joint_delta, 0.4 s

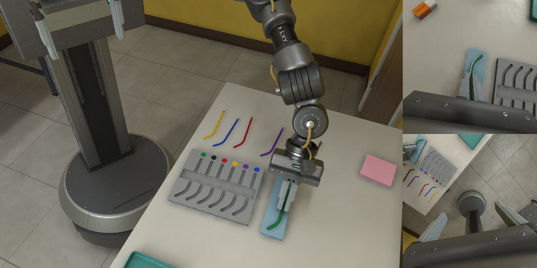R joints 158 1 -138 102 -29 59 -166, 452 -72 1187, 0 0 -100, 0 -100 0, 110. L joints 91 18 -127 49 -28 29 88, 755 199 827, 29 -40 -87, -81 -59 0, 5. Torso joints 686. Camera 1006 -189 1514, -57 37 -73, 54 84 0

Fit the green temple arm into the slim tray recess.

L499501501502500498499499
